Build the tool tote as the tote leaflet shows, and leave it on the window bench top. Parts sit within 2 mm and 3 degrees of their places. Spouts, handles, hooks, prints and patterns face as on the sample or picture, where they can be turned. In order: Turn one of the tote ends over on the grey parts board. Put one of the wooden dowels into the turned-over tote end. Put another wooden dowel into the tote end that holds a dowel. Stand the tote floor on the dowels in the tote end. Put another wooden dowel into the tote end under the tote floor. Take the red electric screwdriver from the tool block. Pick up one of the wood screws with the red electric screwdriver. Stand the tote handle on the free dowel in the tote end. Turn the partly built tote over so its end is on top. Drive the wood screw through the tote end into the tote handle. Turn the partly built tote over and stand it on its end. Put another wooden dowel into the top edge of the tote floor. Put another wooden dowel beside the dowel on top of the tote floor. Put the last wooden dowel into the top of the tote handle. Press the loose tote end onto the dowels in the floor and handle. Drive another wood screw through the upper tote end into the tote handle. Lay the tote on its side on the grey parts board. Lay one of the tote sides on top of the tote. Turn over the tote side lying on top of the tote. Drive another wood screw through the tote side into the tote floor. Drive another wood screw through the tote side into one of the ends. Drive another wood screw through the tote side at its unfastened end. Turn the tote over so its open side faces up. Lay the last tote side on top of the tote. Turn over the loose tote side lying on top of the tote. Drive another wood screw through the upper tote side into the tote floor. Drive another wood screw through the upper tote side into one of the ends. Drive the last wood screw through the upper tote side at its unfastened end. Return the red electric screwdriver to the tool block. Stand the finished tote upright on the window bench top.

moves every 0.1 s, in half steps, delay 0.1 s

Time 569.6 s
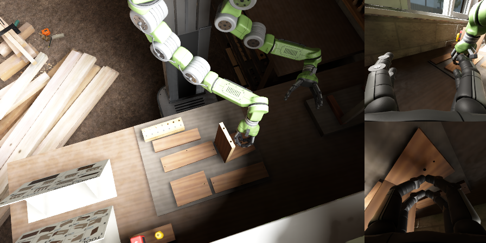C568 R568829352487594468593500463000t518494646i518507646m482506646r482493646e512769415 L636798391468504405405502532126t518574647i518426647m482426647r482574646e583777469

Rt500503499
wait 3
Rt500502499
R496498502 L496498500
hold
Rr500503498
hold
Rm500496499r500503499
R496496502e500486500 Le504488498
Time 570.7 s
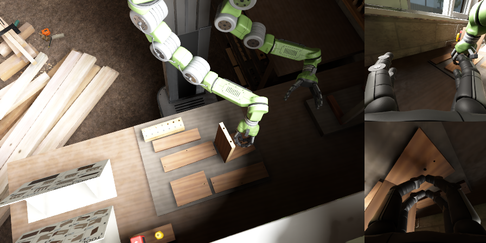C568 R568829352487594468593500463000t518494646i518507646m482506646r482493646e512769416 L636798391468504405405502532126t518574647i518426647m482426647r482574646e583777469

R494488510t500498500i500501499m500501499r500499500
R492476518500498500500t500491500i500508500m500508500r500493500
R485460532500496500500t500486501i500512501m500513501r500488501
R483442540500494500500i500511501m500512501r500488501 L496496502
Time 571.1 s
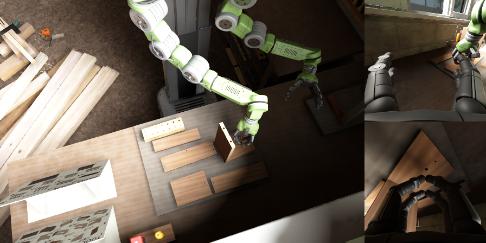C568 R567827354487594468593500464001t518492646i518509646m482508645r482492646e511767417 L636798391468504405405502532126t518574647i518426647m482426647r482574646e584776469

R483444540500494500500r500492501
R485454534500496500500
R490470522
R494484510
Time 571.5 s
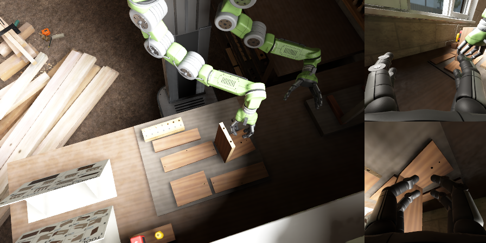C568 R565817361489594467595500468023t518480647i518519647m482519647r482481647e506768422 L636798391468504405405502532126t518574647i518426647m482426647r482574646e584776469

R498494504
hold
hold
R496498502500498500500
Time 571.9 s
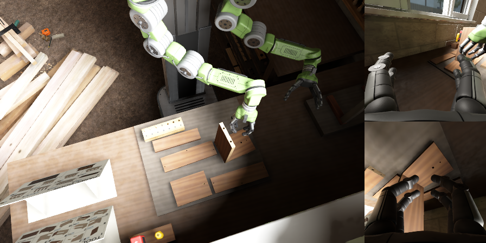C568 R564814362489594467595500468024t518480647i518520647m482520647r482480647e506768423 L636798391468504405405502532126t518574647i518426647m482426647r482574646e584776469

hold
R498498502500500500500
hold
hold
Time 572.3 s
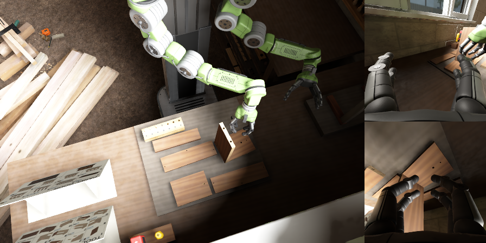C568 R564814363489594467595500468024t518480647i518520647m482520647r482480647e506768423 L636798391468504405405502532126t518574647i518426647m482426647r482574646e584776469

hold
B496501504
B488504511
B478507519
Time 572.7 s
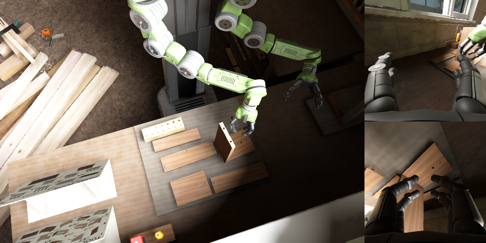C568 R565814363489594467595500469024t518480647i518520647m482520647r482480647e506768423 L636798392468504405405502532126t518574647i518426647m482426647r482574646e584776470

B468509527
B460511534
B453513540
B447515545
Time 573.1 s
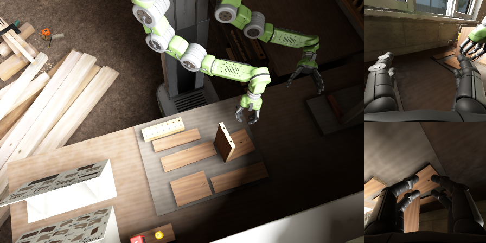C568 R573814380491594467597500476024t518480647i518520647m482520647r482480647e510768436 L642798414475504403403502525126t518574647i518426647m482426647r482574646e584776488

B441516550
B437517554
B434517557
B432517559
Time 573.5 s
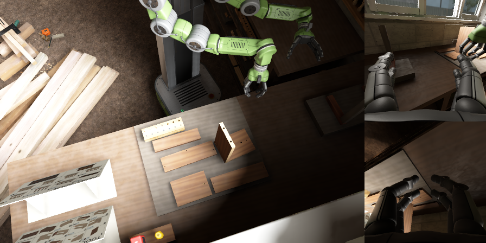C568 R584814411495594466599500488024t518480647i518520647m482520647r482480647e515768462 L649798453488504401401502513126t518574647i518426647m482426647r482574646e581776524

B431518559
R494498500 B432518558
B434517556
B438516553
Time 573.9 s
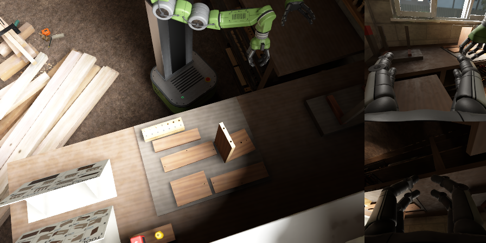C568 R593814461502594465600500507024t518480647i518520647m482520647r482480647e516768494 L649798515507504400400502493126t518574647i518426647m482426647r482574646e570776566

B443515549
B449514545
B455513539
B463511532
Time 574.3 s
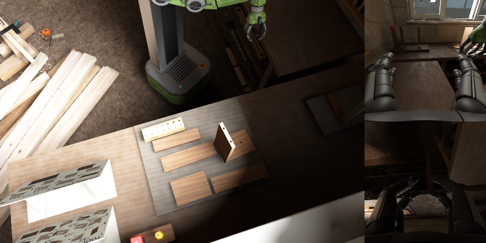C568 R593814499507594466598500522024t518480647i518520647m482520647r482480647e513768520 L640798561521504402402502479126t518574647i518426647m482426647r482574646e555776600

B471508525
B480506517
B489503509
hold
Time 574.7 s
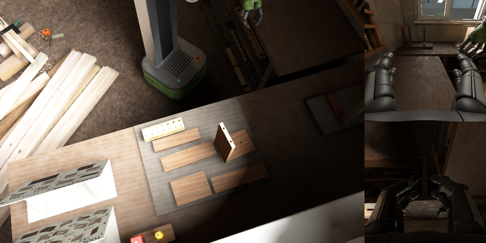C568 R591813520510594466596500529024t518480647i518520647m482520647r482480647e509768534 L633798585529503404404502471126t518574647i518426647m482426647r482574646e545776617

hold
hold
hold
hold
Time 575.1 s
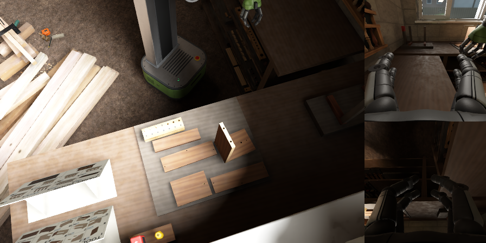C568 R591814520510594467595500530024t518480647i518520647m482520647r482480647e509768535 L633798585530504405404502471126t518574647i518426647m482426647r482574646e545776618

hold
hold
hold
hold
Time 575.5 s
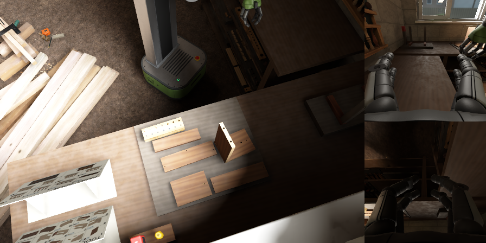C568 R591814521510594467595500530024t518480647i518520647m482520647r482480647e509768535 L633798586530504405405502470126t518574647i518426647m482426647r482574646e545776618

hold
R484500490498496504500 L492498484500502500500
R466502477498490510500 L483496464500506500500
R441506459496480518500 L467490433500516500500
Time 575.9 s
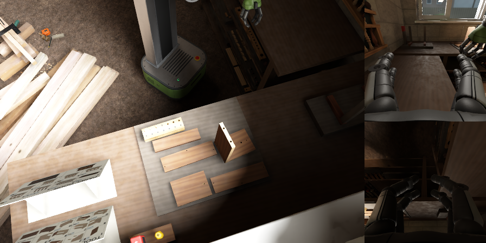C568 R591814520509594467595502531024t518480647i518520647m482520647r482480647e508768535 L633798584529504404404502471126t518574647i518426647m482426647r482574646e544776618

R421508443494472524500 L454484409500528500500
R409512432494470528500 L442480399500540498500
R405514428495468530500 L434476399500546498500
R405516426495468532500 L428472403500546500500
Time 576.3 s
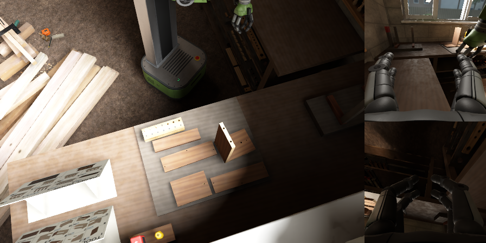C568 R578815511503593465588515545024t518480647i518520647m482520647r482480647e499772531 L625796570515504401401502485126t518574647i518426647m482426647r482574646e543776614

R403516428495468534500 L424470407500544500500
R403516428495468534500 L420470409500544500500
R403516428495468534500 L414470410500542500500
R401518426497468534500e452530493 L412470410498540500500e500494486
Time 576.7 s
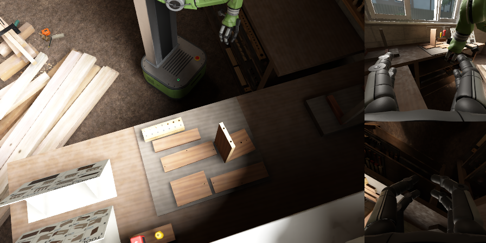C568 R558819496490592461570534563024t518480647i518520647m482520647r482480647e487776528 L610791550483504402402502517126t518574647i518427647m482426647r482574646e544774609

R401520428499470534500 L410472412498540500500e502486472
R403520428499470534500 L408474414500540500500
R405520428499470534500 L405476416500540500500
R405522428499472536500 L403482418500540500500
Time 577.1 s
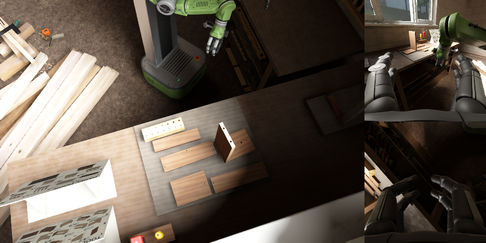C568 R535823478477587457540549577024t518480647i518520647m482520647r482480647e476781527 L588784529452504412412502548126t518574647i518427647m482426647r482574646e544771603

R405522430499474536500 L403484420500540500500
R403522430501474536500 L401488424500534500500
R403522430501474534500 L401492428500526500500
R405522428501476534500 L409500438498516500500
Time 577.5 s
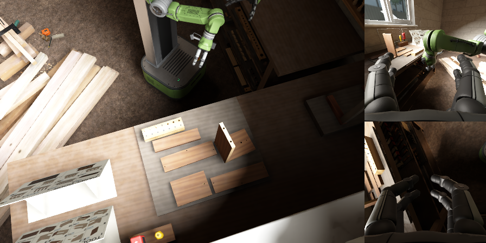C568 R514828463464580452510554583024t518480647i518520647m482520647r482480647e468786528 L567781512430505429429502570126t518574647i518427647m482426647r482574646e545770596

R405522430501476536500 L421504451
R405522430503478536500 L439506465
R405524430503480536500 L454506477
R407524430505480536500 L472506486
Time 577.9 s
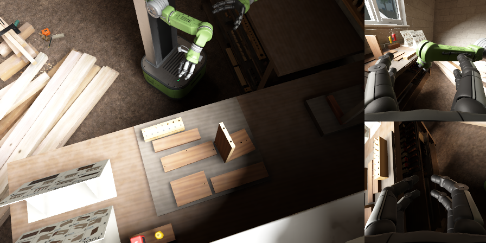C568 R497832450455573448485551585024t518480647i518520647m482520647r482480647e463789530 L551782502425504434434503575126t518574647i518427647m482426647r482574646e540772594

R407524430505480538500 L484504492
R407522428505482538500
R407522428505484538500 L496500500
R407522428507486536500
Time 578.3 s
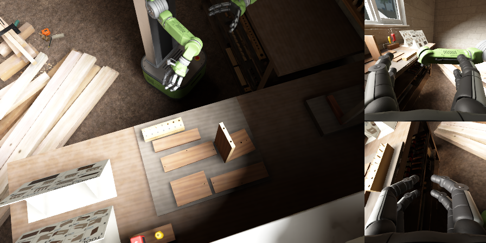C568 R474837433443561445459537583024t518480647i518520647m482520647r482480647e463791529 L546783499425504434434503575126t518574647i518427647m482426647r482574646e538773594

R407522430509488536500
R411520434509488534500
R419518439507490532500
R433514449506492528500
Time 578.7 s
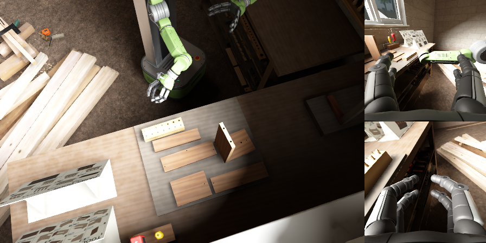C568 R454842418433549444444518581024t518480647i518520647m482520647r482480647e466792522 L546783499425504434434503575126t518574647i518427647m482426647r482574646e538773594

R449510459506494522500
R461508469506496516500 L500498504
R470506475504498512500
R480502484502498508500
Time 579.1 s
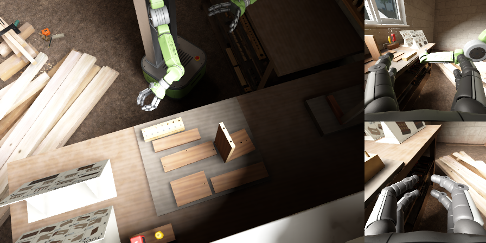C568 R443844410429541443439505579024t518480647i518520647m482520647r482480647e467792514 L546783499425504434434503575126t518574647i518427647m482426647r482574646e538773594

R486500492
R492498498500500502500
R498498500
hold
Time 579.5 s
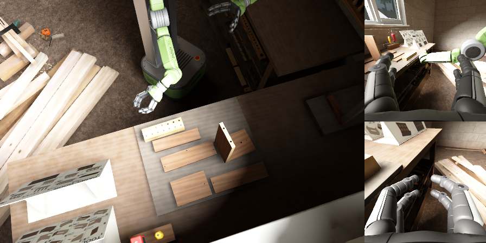C568 R438845407427538443439500579024t518480647i518520647m482520647r482480647e467792511 L546783499425504434434503575126t518574647i518427647m482426647r482574646e538773594

hold
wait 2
R502498504 L500500504
L500500506
hold
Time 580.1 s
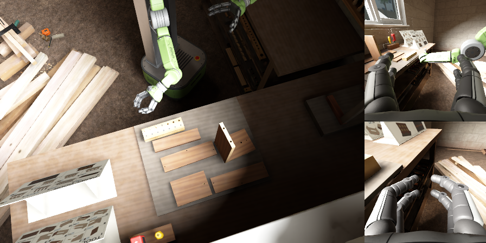C568 R438845407427538443439500579024t518480647i518520647m482520647r482480647e467792511 L546783499425504434434503575126t518574647i518427647m482426647r482574646e538773594

L500498504
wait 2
R500500502 L500500502
R500504504e500506500 L500504502
R500510504e500514500 L498512504
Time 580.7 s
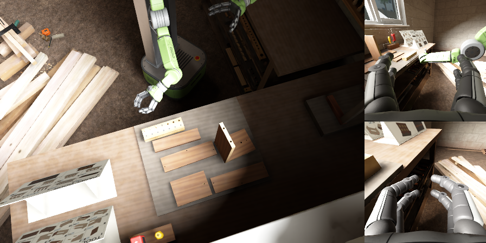C568 R439845407427538443439500579024t518480647i518520647m482520647r482480647e467792511 L546783499425504434434503575126t518574647i518427647m482426647r482574646e538773594

R500518502e500524502 L498520504
R500524502e500530500 L500526502
R498532502e500534500 L500530502e502530498
R500538502e500538500 L500536502e502534498
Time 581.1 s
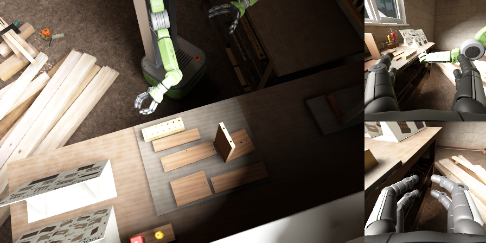C568 R439849407427538443439500579024t518480647i518520647m482520647r482480647e467796511 L546787499425504434434503575126t518574647i518427647m482426647r482574646e538777594

R500544502e500546500 L500544502e502544498
R500548502e500550500 L500550502e502550498
R498552502e500550498 L498554504e502550498
R500556502e500548496 L498556504e502550498
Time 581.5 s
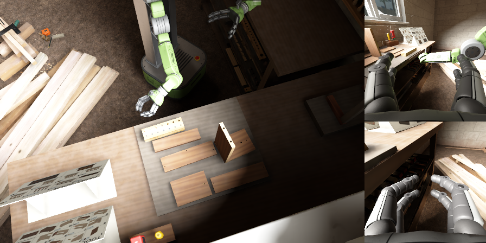C568 R439859407427538443439500579024t518480647i518520647m482520647r482480647e467805511 L546797499425504434434503575126t518574647i518427647m482426647r482574646e538786594

R500552502e500546496 L500552502e502550498
R500546500e500544498 L500548502500500500500e502548498
R498544502e500544500 L500544502e502544498
R500542502e500544500 L498544504e500544500
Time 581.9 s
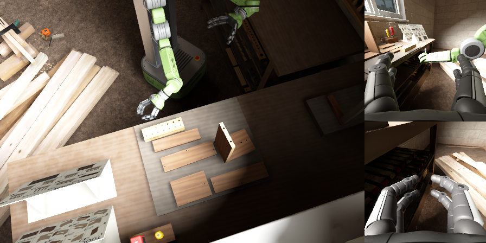C568 R439871407427538443439500579024t518480647i518520647m482520647r482480647e467815511 L546808499425504434434503575126t518574647i518427647m482426647r482574646e538796594

R500542502e500544502 L498542502500500500500e500544500
R500542502e500546500 L500544502e502546498
R498544502e500546500 L500544502e502546498
R500542502e500546502 L500542502e500546500
